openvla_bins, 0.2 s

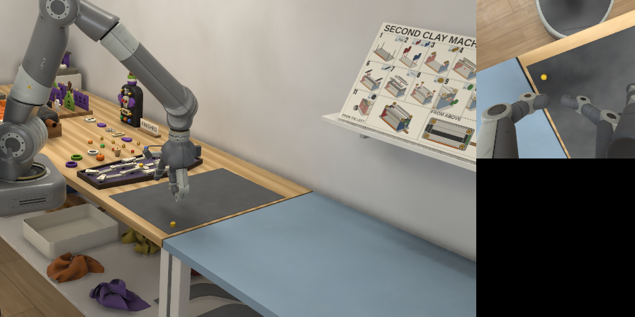R -178 109 1760, -7 94 34, -33 -34 88, 16, tips 0 -21 158, 30 124 157, 0 19 160, -30 125 157. Base. Camera 786, 7 -94 -34

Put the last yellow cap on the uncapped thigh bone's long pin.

123 146 117 128 128 128 28 128 128 128 128 128 128 128 128 128 128 128 128 128 128 128
